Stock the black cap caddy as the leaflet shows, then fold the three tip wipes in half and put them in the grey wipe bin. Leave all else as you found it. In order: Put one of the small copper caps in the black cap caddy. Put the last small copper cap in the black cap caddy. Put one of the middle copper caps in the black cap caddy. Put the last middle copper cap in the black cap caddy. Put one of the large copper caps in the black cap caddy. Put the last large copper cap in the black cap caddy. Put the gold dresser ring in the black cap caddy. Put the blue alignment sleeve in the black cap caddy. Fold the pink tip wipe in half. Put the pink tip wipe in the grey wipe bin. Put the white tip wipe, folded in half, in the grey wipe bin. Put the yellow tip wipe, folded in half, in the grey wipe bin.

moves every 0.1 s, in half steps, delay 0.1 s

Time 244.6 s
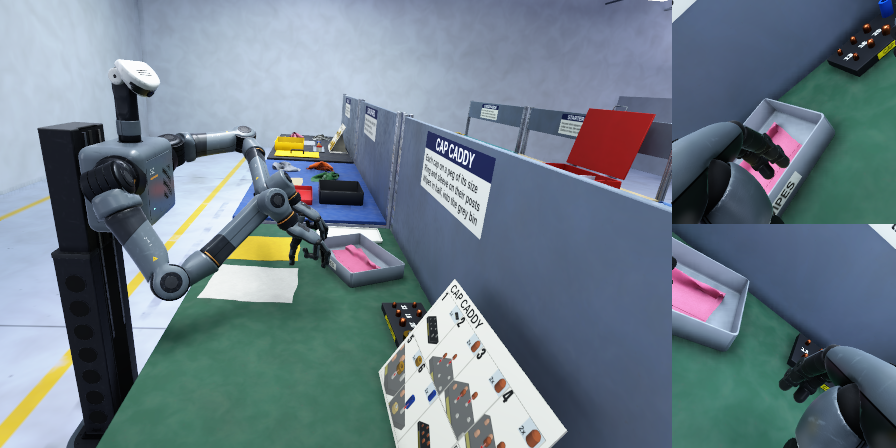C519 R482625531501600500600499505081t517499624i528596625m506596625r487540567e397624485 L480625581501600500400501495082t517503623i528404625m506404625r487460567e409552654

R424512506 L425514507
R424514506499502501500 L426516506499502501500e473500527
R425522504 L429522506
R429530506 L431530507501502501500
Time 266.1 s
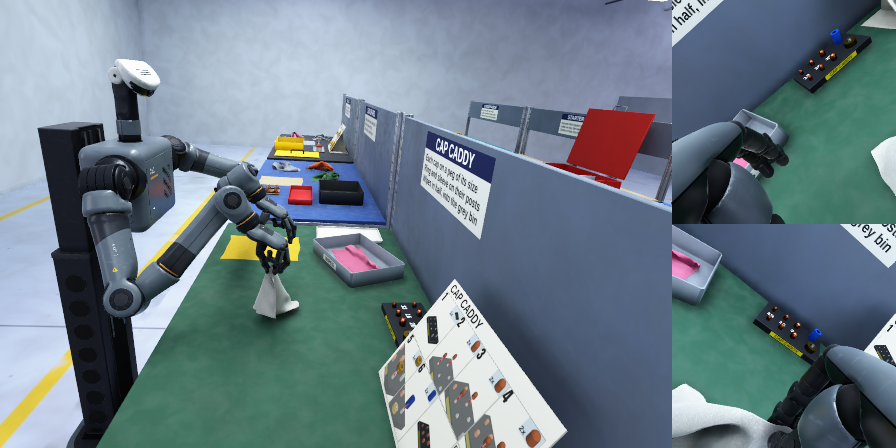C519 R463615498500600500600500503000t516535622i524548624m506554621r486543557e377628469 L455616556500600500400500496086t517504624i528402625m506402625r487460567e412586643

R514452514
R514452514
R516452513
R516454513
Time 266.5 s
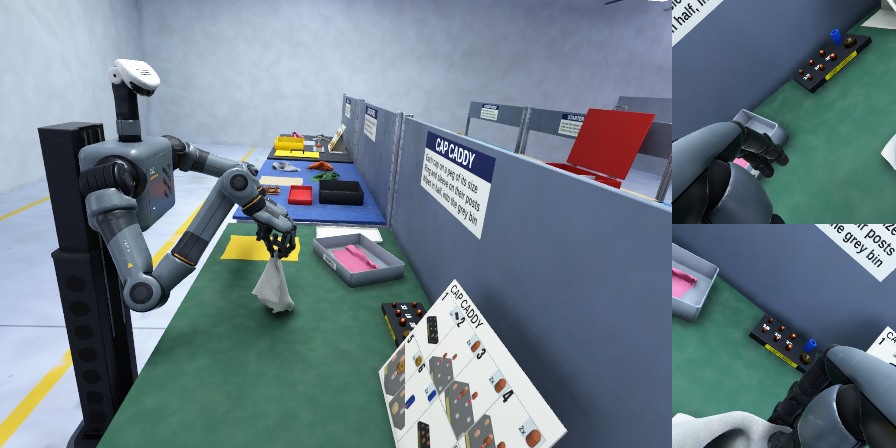C519 R466604501500600500600500503000t516535622i524548624m506554621r486543557e389624471 L455616556500600500400500496086t517504624i528402625m506402625r487460567e412586643

R516454513e547470504
R517454511e545466494
R520454511e542456480
R521454510e540450469
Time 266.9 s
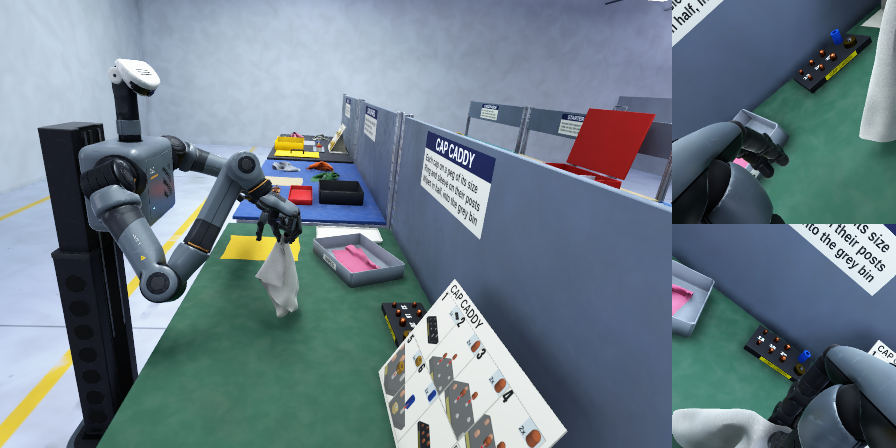C519 R470594504500600500600500503000t516535622i524548624m506554621r486543557e399617472 L455616556500600500400500496086t517504624i528402625m506402625r487460567e412585643

R521454510e537448472
R521456510e534452480
R520460508500498500500e530456487
R517466508e524464490
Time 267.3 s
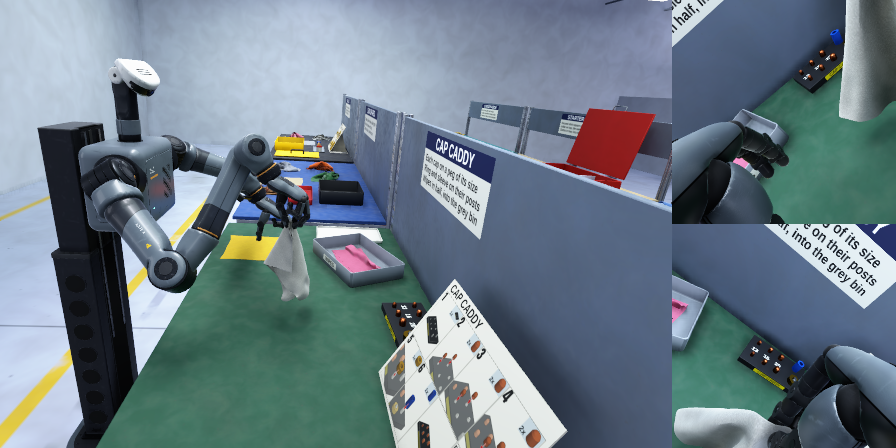C519 R475584506500600500600500503000t516535622i524548624m506554621r486543557e408606466 L455616556500600500400500496086t517504624i528402625m506402625r487460567e411585643

R513476507e516472490
R508486503e507482490
R503494500e503492494
hold
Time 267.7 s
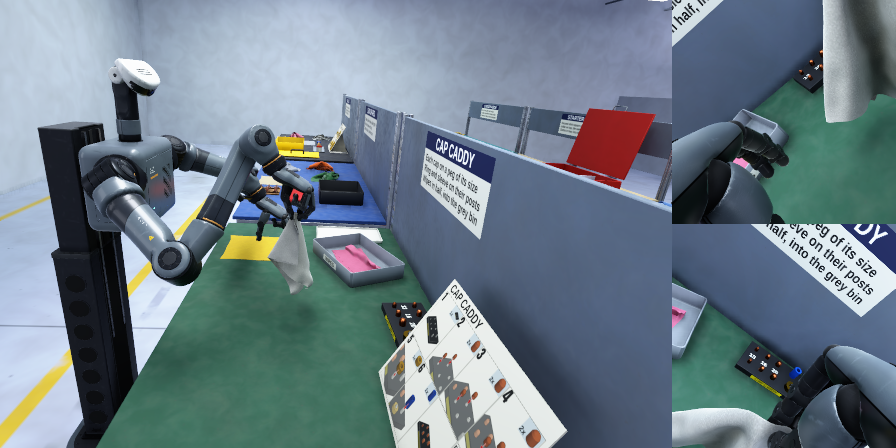C519 R477579507500600500600500504000t516535622i524548624m506554621r486543557e412600464 L455616556500600500400500496086t517504624i528402625m506402625r487460567e411585643

hold
hold
hold
hold
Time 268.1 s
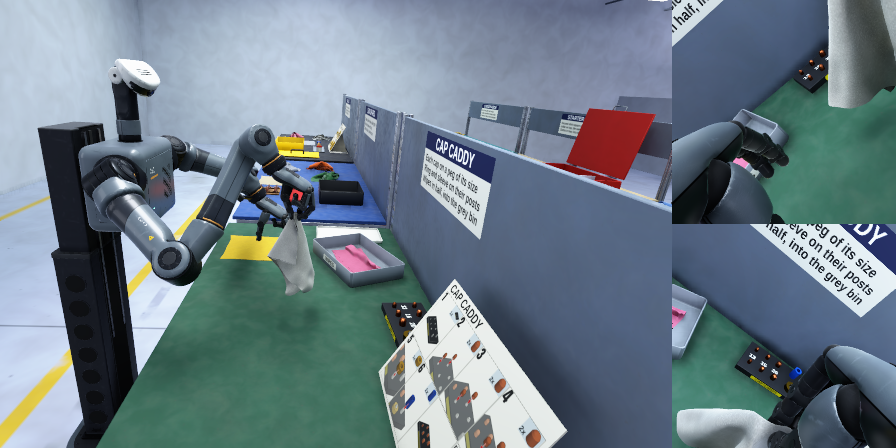C519 R477579507500600500600500504000t516535622i524548624m506554621r486543557e412599464 L455616556500600500400500496086t517504624i528402625m506402625r487460567e412586643

hold
hold
hold
hold
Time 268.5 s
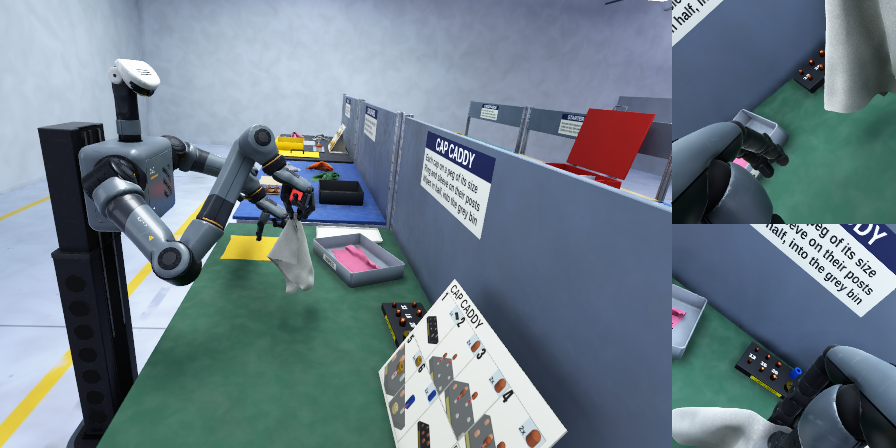C519 R477579507500600500600500504000t516535622i524548624m506554621r486543557e412599464 L455616556500600500400500496086t517504624i528402625m506402625r487460567e412585643

hold
hold
hold
hold
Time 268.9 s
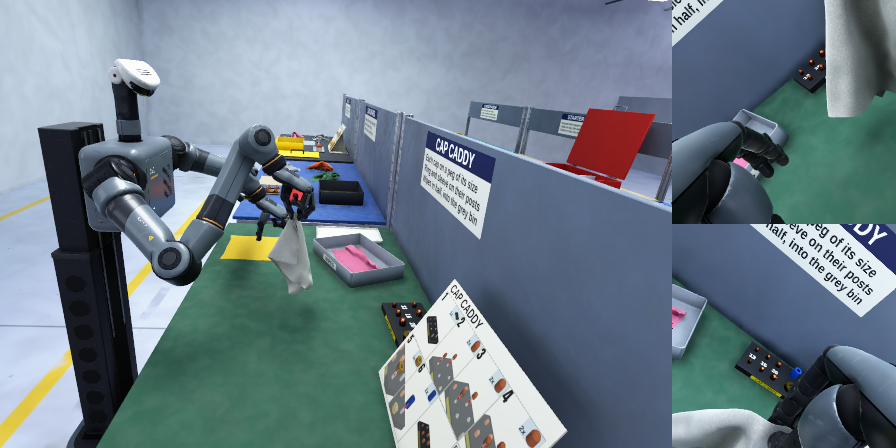C519 R477579507500600500600500504000t516535622i524548624m506554621r486543557e412599464 L455616556500600500400500496086t517504624i528402625m506402625r487460567e412586643

hold
hold
hold
hold
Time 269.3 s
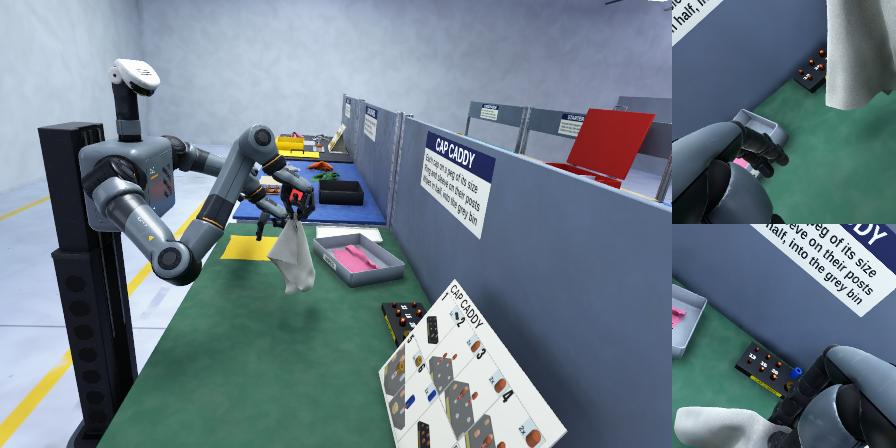C519 R477579507500600500600500504000t516535622i524548624m506554621r486543557e412599464 L455616556500600500400500496086t517504624i528402625m506402625r487460567e412586643

hold
hold
hold
hold
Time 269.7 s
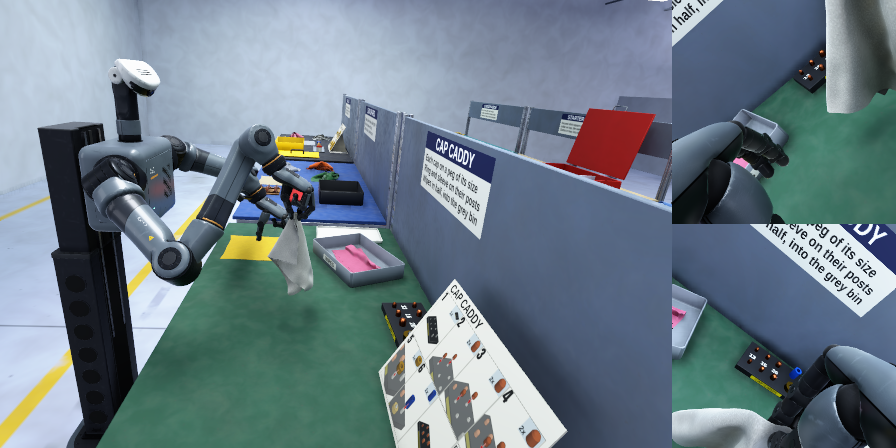C519 R477579507500600500600500504000t516535622i524548624m506554621r486543557e412599464 L455616556500600500400500496086t517504624i528402625m506402625r487460567e412586643

hold
hold
hold
hold
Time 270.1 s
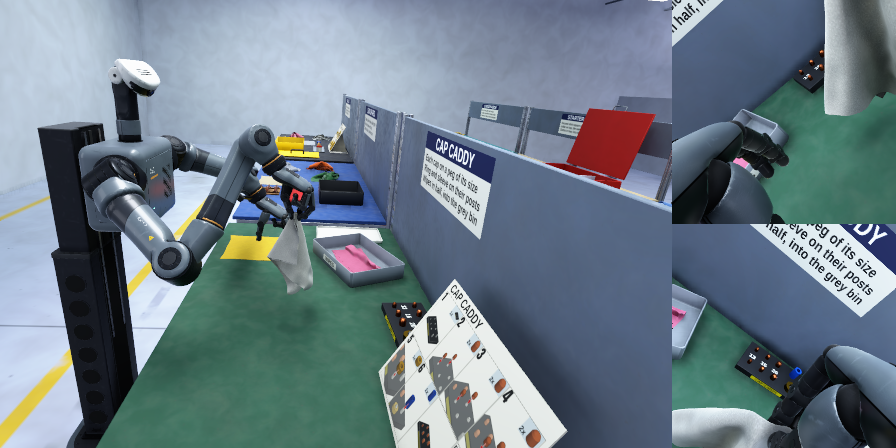C519 R477579507500600500600500504000t516535622i524548624m506554621r486543557e412599464 L455616556500600500400500496086t517504624i528402625m506402625r487460567e412586643

hold
hold
hold
hold
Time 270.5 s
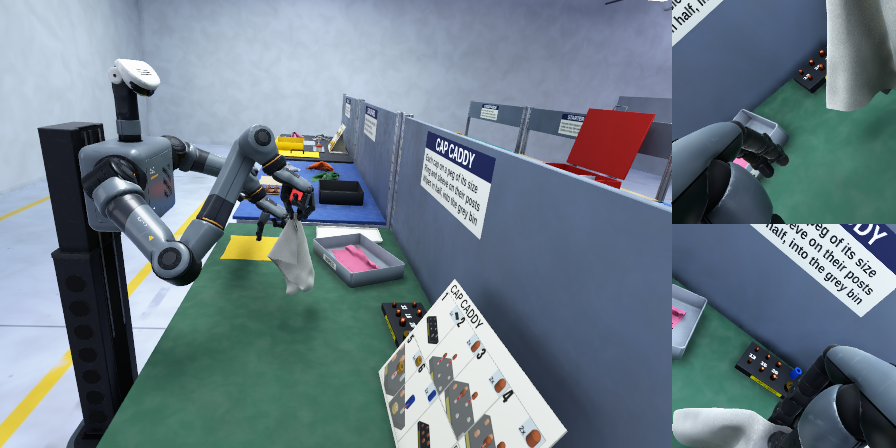C519 R477579507500600500600500504000t516535622i524548624m506554621r486543557e412599464 L455616556500600500400500496086t517504624i528402625m506402625r487460567e412586643

hold
hold
hold
hold
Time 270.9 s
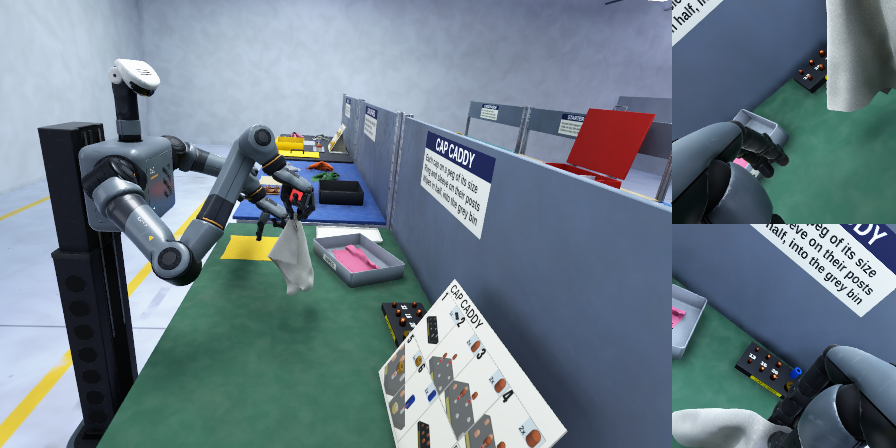C519 R477579507500600500600500504000t516535622i524548624m506554621r486543557e412599464 L455616556500600500400500496086t517504624i528402625m506402625r487460567e412586643

hold
hold
hold
hold
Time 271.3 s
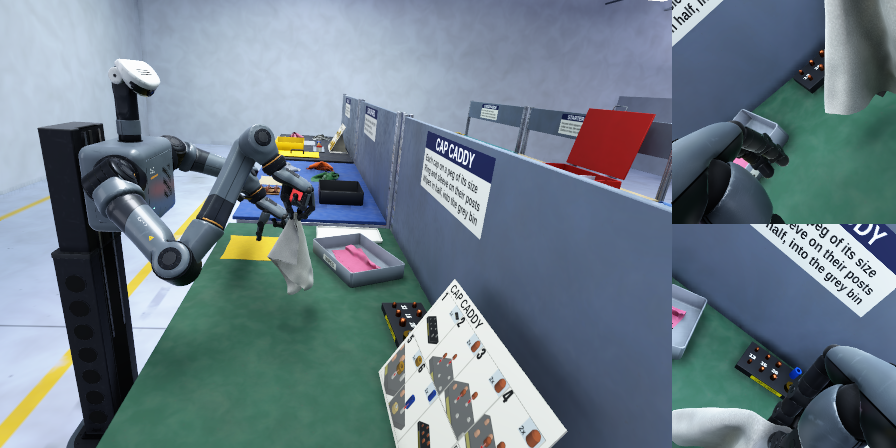C519 R477579507500600500600500504000t516535622i524548624m506554621r486543557e412599464 L455616556500600500400500496086t517504624i528402625m506402625r487460567e412586643

hold
L501500499497500500500t500495500i500504500m500505500
L503498497493498499500t500490500i499509500m500510500
L507496496487494496500t500497500i500500499m500501500
L510496493483490494500t500491501i500503500m500504500r500500498
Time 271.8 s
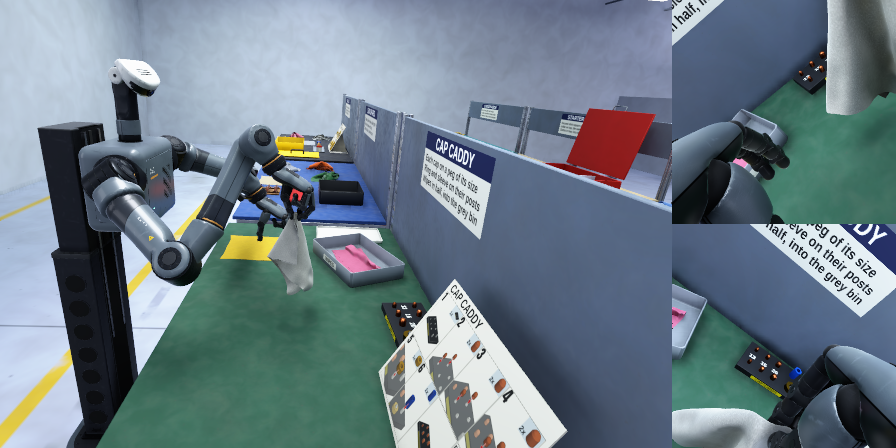C519 R477579507500600500600500504000t516535622i524548624m506554621r486543557e412599464 L456616555500600497400500496076t517499624i528407625m506407625r487460567e411586644

L513496490477488494500t500497500i500502500m500503500r500499500
L514496489473488493500i500505500r500500501
L516494490473488493500t500503500i500500499m500501500r500500501e484516510
L516494490475488492500t500493500i500504500m500505500r500500499e486514509
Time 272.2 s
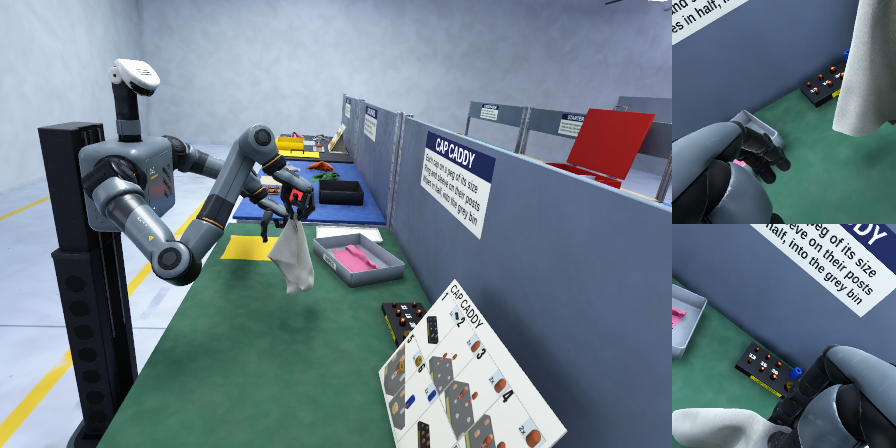C519 R477579507500600500600500504000t516535622i524548624m506554621r486543557e412599464 L459615553506598481401503487067t517494624i527410625m506411625r487459566e408590645

L516496490475488492500t500499500i500502500m500501500r500501500
L514496489473488493500t500496500i500504501m500502500r500500499
L514496489472488492500t500503499i500500501m500498500r500500501
L514496489472488492500i500499500
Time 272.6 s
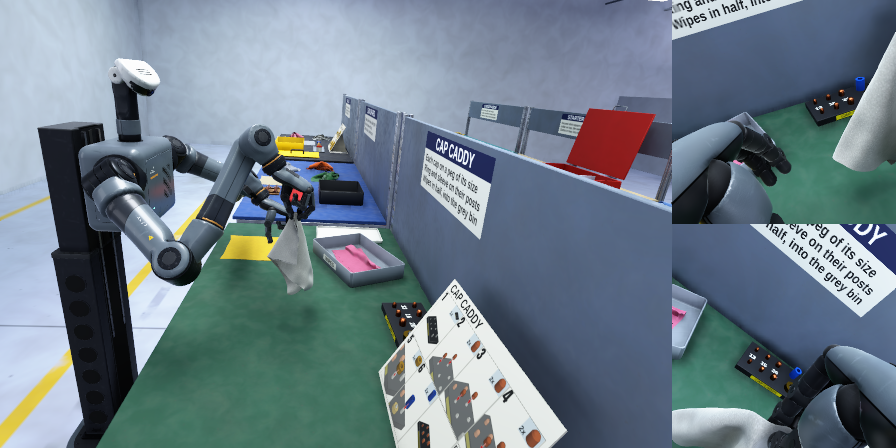C519 R477579507500600500600500504000t516535622i524548624m506554621r486543557e412599464 L462613550514592463403505477062t517491624i527413625m506414625r487460566e405594647

L514496489473488493500
L514496489473488493500t500501500
L514498489475486492500
L516498487475486492500e486524494
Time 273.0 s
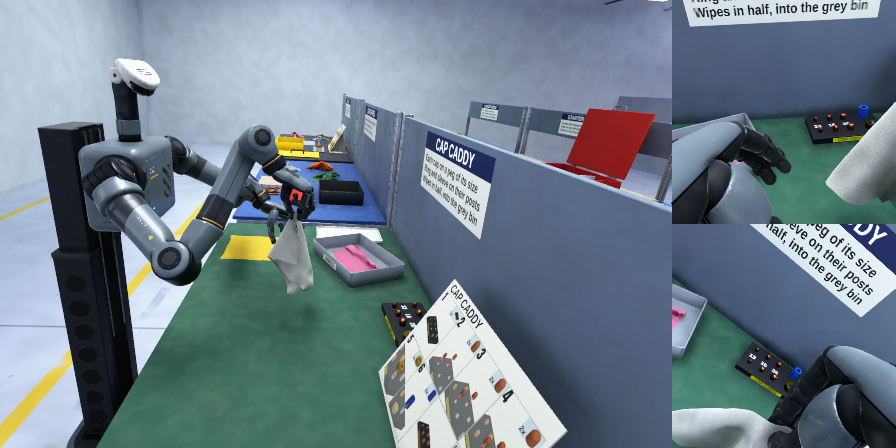C519 R477579507500600500600500504000t516535622i524548624m506554621r486543557e412599464 L466612547523581446406505467065t517494623i527412625m506412625r487460567e401601646

L514498486473488493500
L513498487473488493500
L511498489476488493500
L511498491479490493500
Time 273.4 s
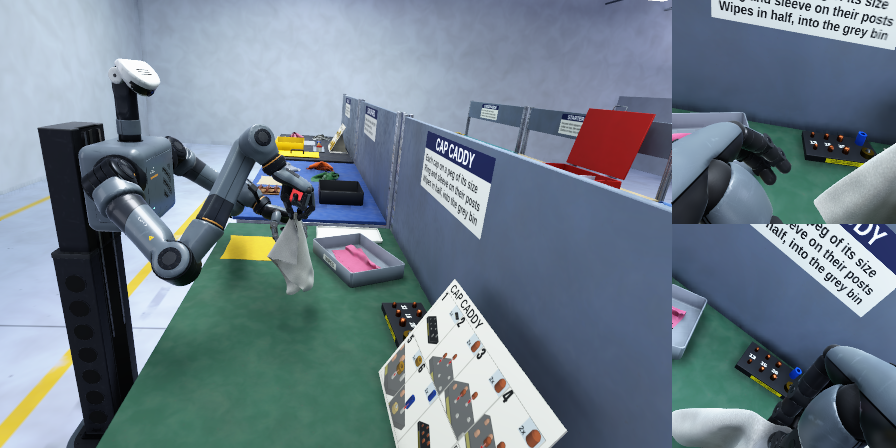C519 R477579507500600500600500504000t516535622i524548624m506554621r486543557e412599464 L470611543533567434410502457065t517494623i527412625m506412625r487460567e397607644

L507496493484494496500
L504498496492496497500
hold
hold
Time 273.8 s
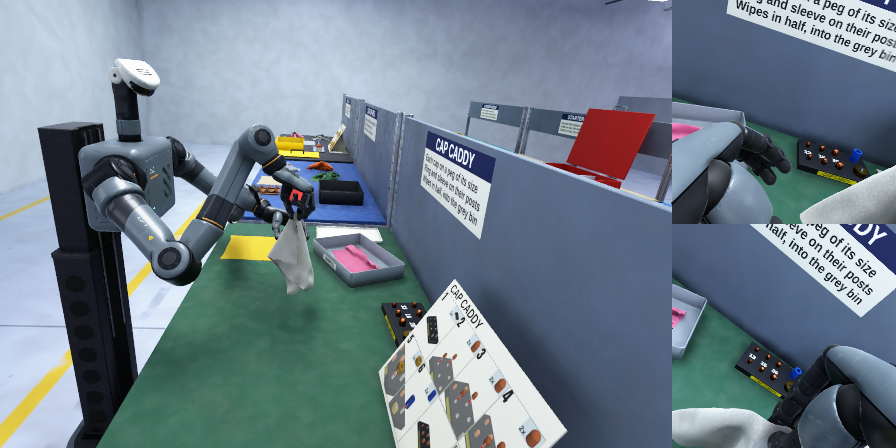C519 R477579507500600500600500504000t516535622i524548624m506554621r486543557e412599464 L472610542539558429412500452065t517494623i527412625m506412625r487460567e395611642

L500500500
hold
Lt500503500i500498500m500498500
L499500499499498499500
L497502497497496494500m500498500
L493506496497494489500
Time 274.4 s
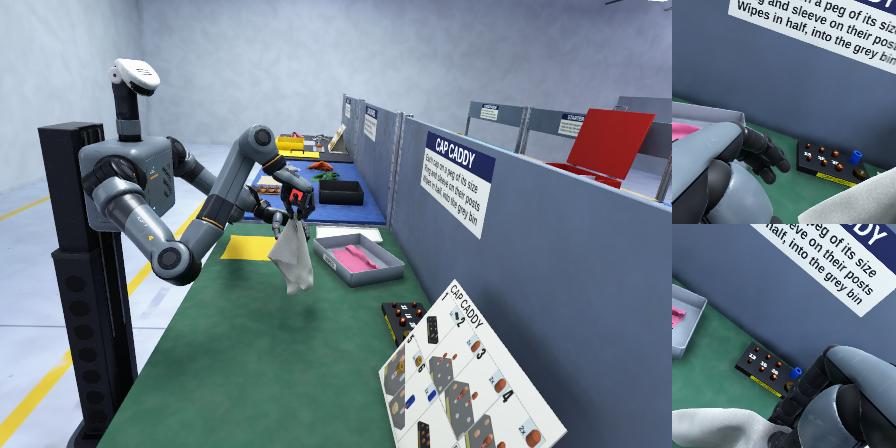C519 R477579507500600500600500504000t516535622i524548624m506554621r486543557e412599464 L472610541540557428412500452069t517496623i527411625m506411625r487460567e394611641

L490508493497490486500
L490510487494486483500e487522482
L491512486491486480500
L493512484493486479500
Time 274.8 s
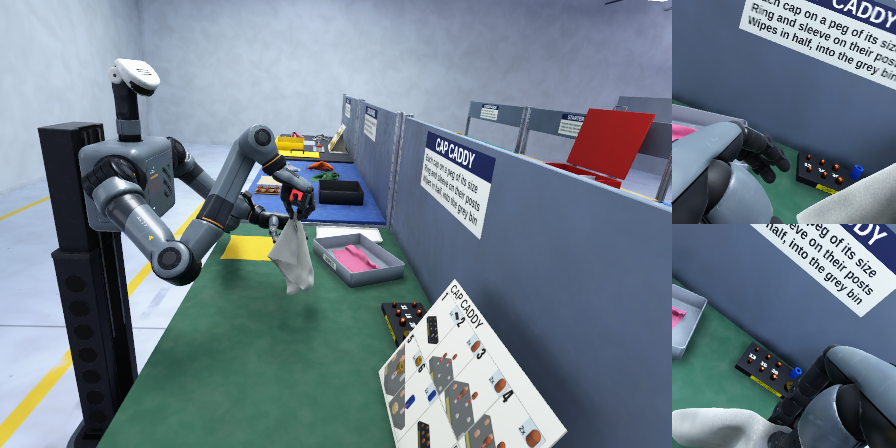C519 R477579507500600500600500504000t516535622i524548624m506554621r486543557e412599464 L471611540551551430417508445070t517496623i527410625m506410625r487460567e392615639

L493514484494486480500
L493512484493486479500
L494514483493486479500
L500514480496488484500
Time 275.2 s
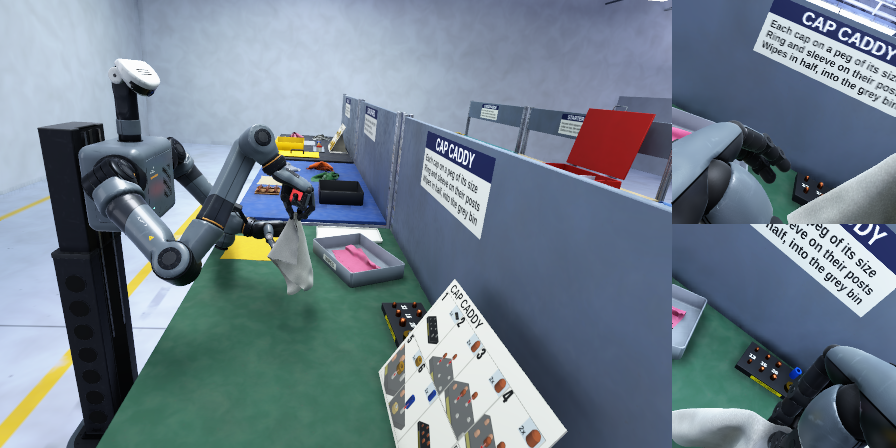C519 R477579507500600500600500504000t516535622i524548624m506554621r486543557e412599464 L470614537565538434425517436070t517497623i527410625m506410625r487460567e388621633

L504514476497492492500
L513512476497498494500e513498476
L521510479e518494482
L527510482500500500500e518496479
